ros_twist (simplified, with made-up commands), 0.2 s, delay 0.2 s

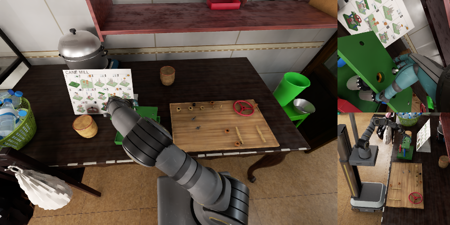R 516 307 921, 3 -18 -98, 100 -8 4, 81, tips 15 -15 100, 25 83 105, 1 82 108. Base. Camera 15 155 1543, 61 -4 -79, -7 -100 0

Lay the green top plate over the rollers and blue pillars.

twist: {linear: {x: 0.002, y: -0.001, z: -0.022}, angular: {x: 0.00, y: 0.00, z: 0.00}}
gripper: {position: 0.070}
thumb: {thumb_x: 0.000, thumb_y: 0.000, thumb_z: 0.000}
index: {index_x: 0.000, index_y: 0.000, index_z: 0.000}
middle: {middle_x: 0.000, middle_y: 0.000, middle_z: 0.000}
cmd_vel: {linear: {x: 0.000, y: 0.000}, angular: {z: 0.00}}
